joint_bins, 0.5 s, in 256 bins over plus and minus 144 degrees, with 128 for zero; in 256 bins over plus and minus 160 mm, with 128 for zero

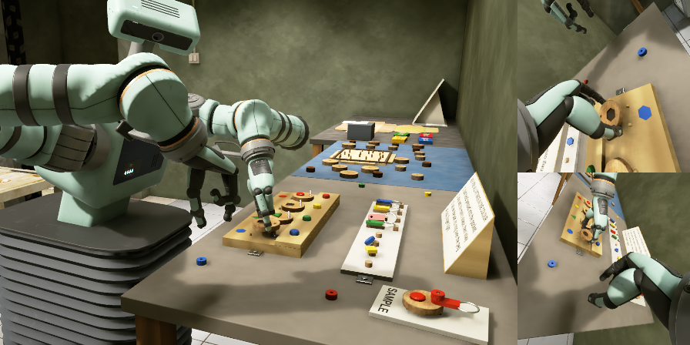R joints 93 108 -63 111 149 -71 -18, 503 -318 914, 0 0 -100, 50 87 0, 18, tips 13 18 105, 13 61 106, 5 36 63. L joints 101 26 -61 103 85 -92 63, 506 -124 844, 12 8 -99, -54 84 0, 31, tips 13 -9 105, 13 -69 105, 5 -38 53. Torso joints 91. Base. Camera 776 -846 1118, -35 91 -23, 93 37 1

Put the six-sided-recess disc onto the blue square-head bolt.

128 128 128 128 128 128 128 56 128 128 128 128 128 128 128 128 128 127 128 127 128 126 129 128 50 128 128 128 128 128 128 128 128 128 128 128 128 128
